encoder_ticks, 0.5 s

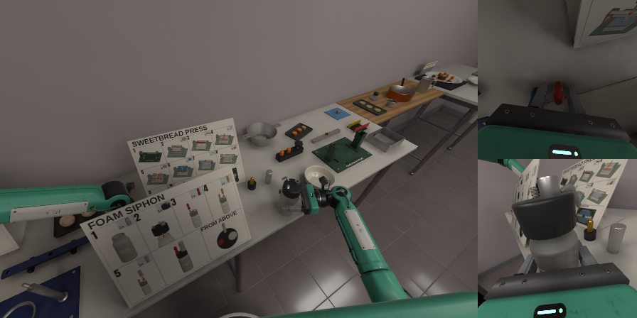R joints 7 22 1 84 -77 84 -87, 540 -223 69, 15 98 -15, 99 -15 0, 69. L joints 87 55 -125 107 -104 55 51, 498 327 25, 0 0 -100, -10 -99 0, 39. Torso joints 772. Base. Camera 137 -8 707, 71 -7 -70, -10 -100 0
2128,2299,2056,3007,1174,3008,1053,69,3040,2676,629,3264,860,2675,2626,39,772,0,0,2048

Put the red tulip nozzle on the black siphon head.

2128,2300,2056,3011,1173,3007,1057,58,3017,2686,666,3266,852,2696,3092,39,770,0,0,2048
